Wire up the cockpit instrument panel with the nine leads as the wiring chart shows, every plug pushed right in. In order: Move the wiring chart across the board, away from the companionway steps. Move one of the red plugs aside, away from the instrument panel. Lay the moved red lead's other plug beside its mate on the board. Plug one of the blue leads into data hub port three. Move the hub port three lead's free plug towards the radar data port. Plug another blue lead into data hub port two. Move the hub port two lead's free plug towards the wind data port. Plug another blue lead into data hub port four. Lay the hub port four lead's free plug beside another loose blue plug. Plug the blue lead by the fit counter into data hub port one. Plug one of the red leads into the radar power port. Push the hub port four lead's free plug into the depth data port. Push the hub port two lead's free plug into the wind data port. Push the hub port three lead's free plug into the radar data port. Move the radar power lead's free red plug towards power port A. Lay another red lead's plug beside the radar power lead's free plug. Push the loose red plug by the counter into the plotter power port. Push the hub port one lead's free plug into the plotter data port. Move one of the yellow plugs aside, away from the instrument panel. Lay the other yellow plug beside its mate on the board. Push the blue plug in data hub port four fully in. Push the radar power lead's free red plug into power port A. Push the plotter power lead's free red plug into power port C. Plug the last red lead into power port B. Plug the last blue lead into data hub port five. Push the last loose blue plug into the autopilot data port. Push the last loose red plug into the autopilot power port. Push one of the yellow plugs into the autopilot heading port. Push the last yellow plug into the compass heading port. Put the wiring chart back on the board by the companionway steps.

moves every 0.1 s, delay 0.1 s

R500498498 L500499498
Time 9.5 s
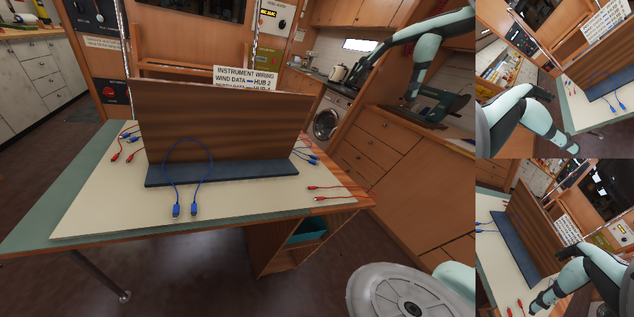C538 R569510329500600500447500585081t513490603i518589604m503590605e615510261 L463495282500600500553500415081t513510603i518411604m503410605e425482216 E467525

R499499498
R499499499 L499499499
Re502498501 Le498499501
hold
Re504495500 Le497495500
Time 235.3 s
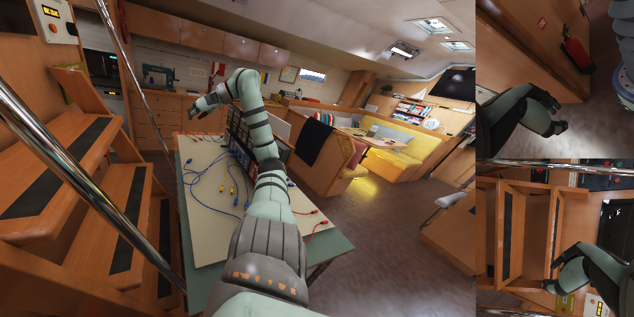C530 R471545386453574549428500431013t513521604i513557605m505536562e541568356 L466719148499600501590501457023t512478604i518443605m504443605e520613123 E425527

R500477499e506475499 L500478499e502480499
R500476498e506474499 L500477500e502480498
R500479498e506476499 L501479500e501481498
R500481499e505478499 L501481499e500482499
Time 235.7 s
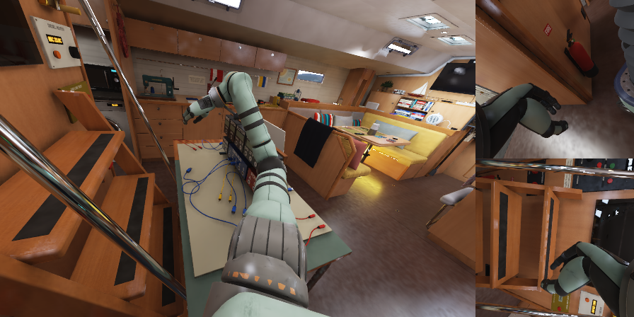C529 R466546387453574548428500431013t513521604i513557605m505536562e538566357 L461721149499600501590501457023t512478604i518443605m504443605e515613124 E425527

R500479499e504477499 L500480499e501482500
R500478499e504476499 L500479499e501481499
R500478499e505476499 L501479499e501481499
R499478499e504475499 L501479499e502480499
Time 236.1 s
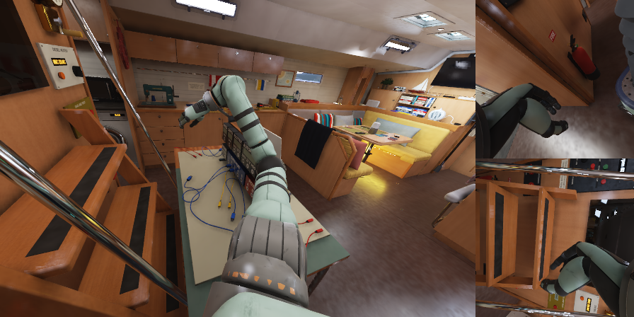C529 R459548389453574548428500430013t513521604i513557605m505536562e534567358 L455722151499600501590501457023t512478604i518443605m504443605e510616125 E425527

R499479499e504476499 L500479500e501481499
R499479499500500500500e504476499 L500480500e501481499
R499479499e503476499 L500480499e501481499
R499480499e503477499 L501480499500500499500e501481499
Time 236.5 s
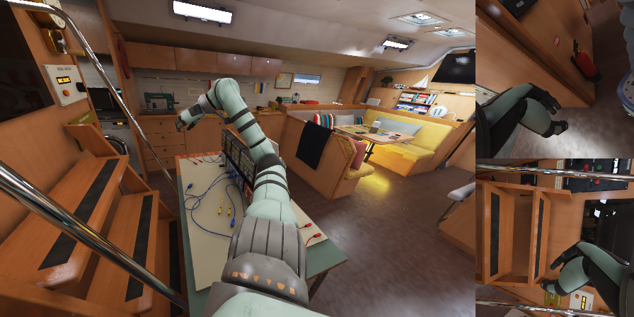C528 R455549390453574548428500430013t513521604i513557605m505536562e532566359 L451723152499600501590501457023t512478604i518443605m504443605e507617126 E425527

R499480499e503477499 L501480499e501481499
R499482499500500499500e503479499 L500482500e499482500
R499486499e503482499 L500486500e497484503
R499490499e503488499 L500491499e498490502
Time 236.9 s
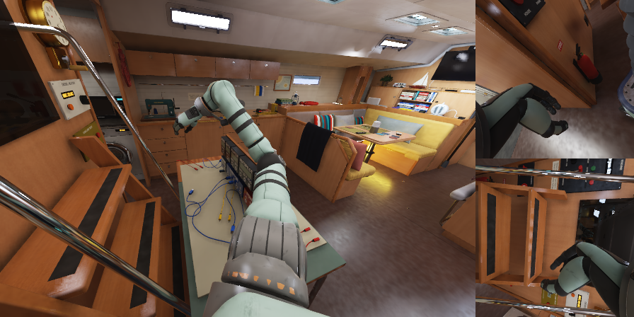C528 R451550391453574548428500430013t513521604i513557605m505536562e530565359 L448724153500600501591501458023t512478604i518443605m504443605e503618126 E425527

Re502495499 L501496499e499496500
hold
hold
hold
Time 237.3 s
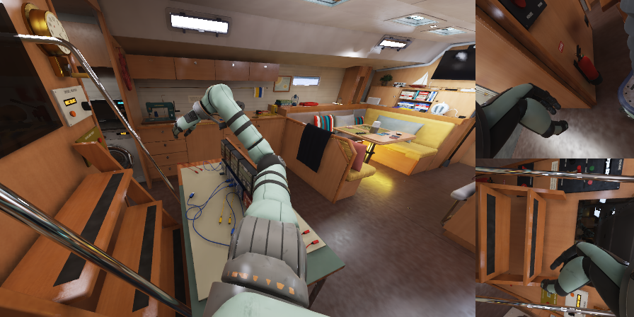C528 R450552391453574548428500430013t513521604i513557605m505536562e529566359 L447726153500600501591501457023t512478604i518443605m504443605e501619127 E425527

hold
B503502500
B512508501
R497498498 B525516502
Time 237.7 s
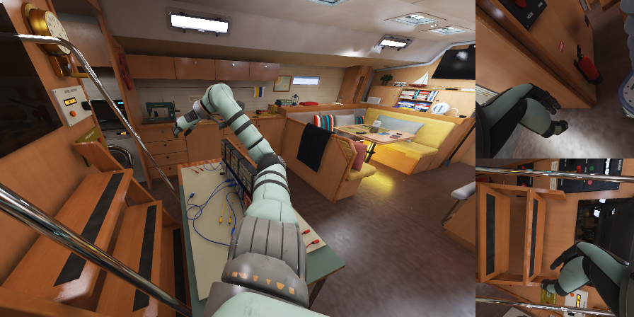C528 R449552391453574548428500430013t513521604i513557605m505536562e529566359 L446725153499600501591501457023t512478604i518443605m504443605e501619127 E425527

L495501498500500499500 B535523502
B541527502
B543528503
B538525503
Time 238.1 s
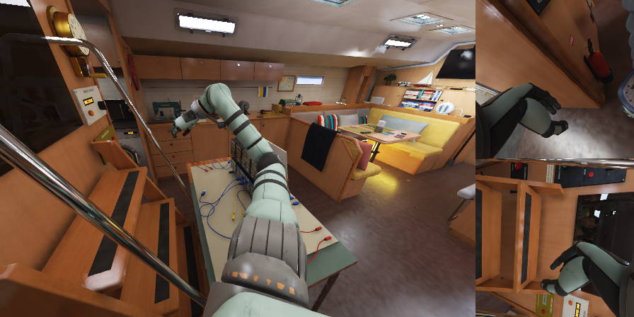C528 R449552391454574548428500430013t513521604i513557605m505536562e532565360 L447726153500600501591500458023t512478604i518443605m504443605e503619128 E425527

B528518502
L505496502 B515509500
hold
hold
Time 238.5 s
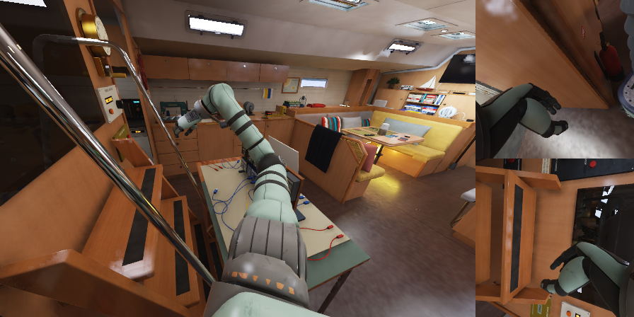C528 R451551391454574548428501430013t513521604i513557605m505536562e534566360 L450726154501600501590500457023t512478604i518443605m504443605e506619128 E425527

hold
hold
hold
hold
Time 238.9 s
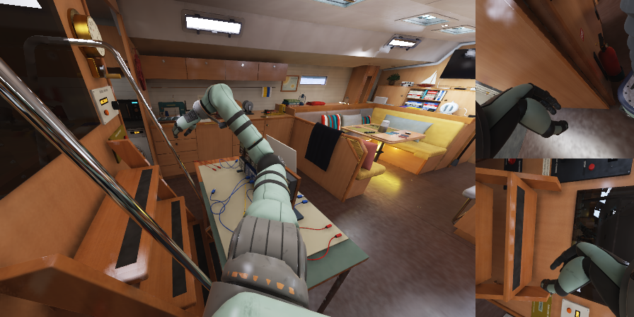C528 R449552391453574548428500430013t513521604i513557605m505536562e528566359 L447725153500600500591500458023t512478604i518443605m504443605e501619127 E425527

hold
hold
R503500500
R504507501500504500500
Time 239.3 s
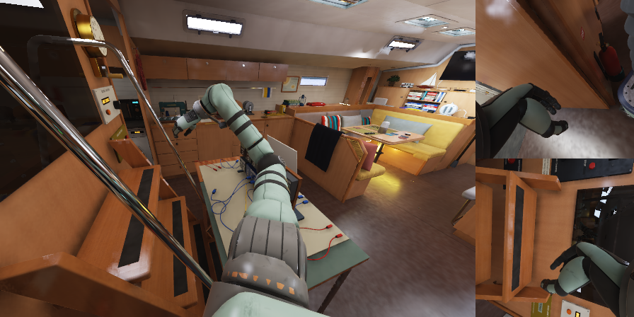C528 R450552391453574548428500430013t513521604i513557605m505536562e529566359 L447725153500600501591500457023t512478604i518443605m504443605e502619127 E425527

R505516503500508500500
R509530505500513500500
R513542508500519500500
R516549510500522500500
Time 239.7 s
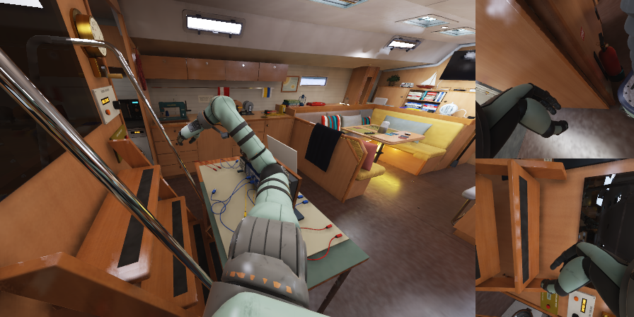C528 R454563394461574555418500443013t513521604i513557605m505536562e533574357 L447725153500600501591500458023t512478604i518443605m504443605e502619127 E425527

R518552511500523500500
R518553511500524500500e511543477
R518553511500524499500e507542475
R517553512500523499500e504539473
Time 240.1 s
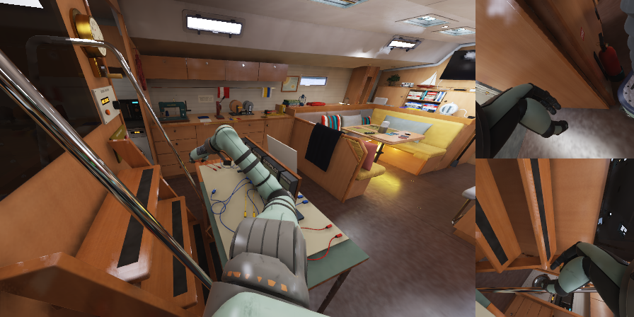C528 R462586399483574565403499475013t513521604i513557605m505536562e539593348 L447725153500600501591500457023t512478604i518443605m504443605e502619127 E425527

R517553511500524500500e501536472
R519550508500525500500e499535470
R522546503500526499500e496533469
R526538496500528499500e495531467
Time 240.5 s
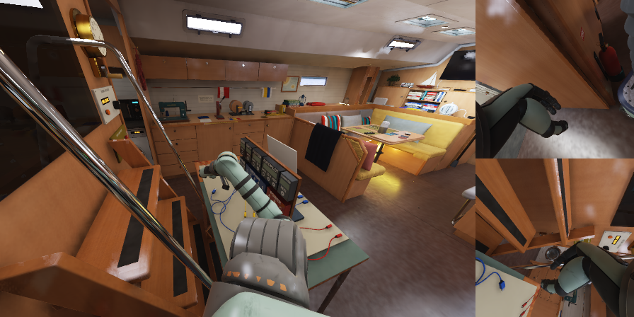C528 R472610404507575566401499512013t513521604i513557605m505536562e540610336 L447725153500600501591500457023t512478604i518443605m504443605e502619127 E425527

R530531489500530499500e494528465
R533526484500532499500e491527464
R535524482500533499500e487525463
R535524482500533499500
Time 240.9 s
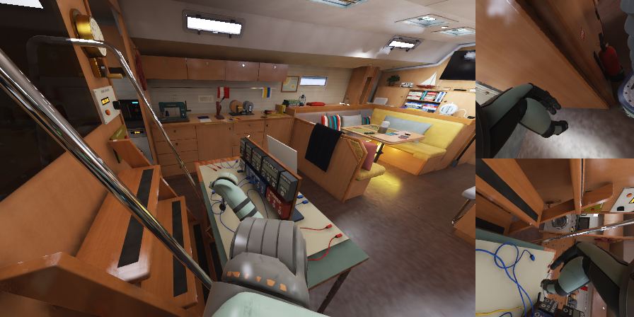C528 R487624399536575556416499555013t513521604i513557605m505536562e537622320 L447725153500600501591500457023t512478604i518443605m504443605e502619127 E425527

R535523482500533499500
R536524482500533499500
R536523481499532499500e489510475
R536521478499530499500e497506479
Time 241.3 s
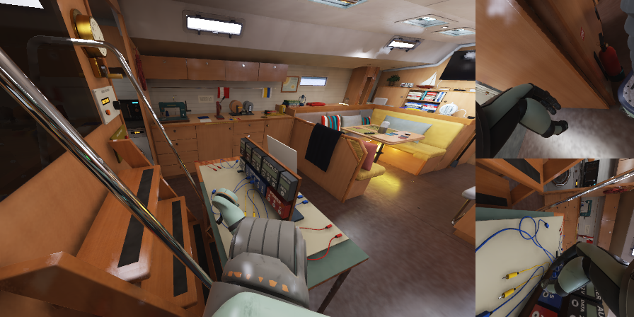C528 R504635390558575532452499588013t513521604i513557605m505536562e531631305 L447726153500600501591500458023t512478604i518443605m504443605e502619128 E425527

R537519474500528499500e496506476
R538516469500526499500e494506470
R537513466499524499500e495504468
R537512464499522499500e498501469
